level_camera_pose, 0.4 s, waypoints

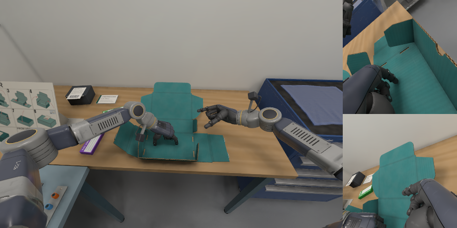R 135 438 425, -94 32 -15, -9 20 98, 71, tips 15 -12 123, 15 105 124, 6 43 74, -10 40 66, -21 39 60. L -27 571 383, -1 100 0, -100 -1 -4, 59, tips 15 3 124, 14 -99 124, 6 -44 70, -10 -40 62, -21 -39 56. Base. Camera 587, 0 70 71, 100 0 0
R534609356406532485491520598071t500500500i500500500m500500500r500500500l500500500 L493643346499600500400499496059t500500500i500500500m500500500r500500500l500500500 B500500500

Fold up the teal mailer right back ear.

R534610357406532485491520598072r500501499 L492647346498600500400498496028t500481501i501520502m500500496r500500496l500499497
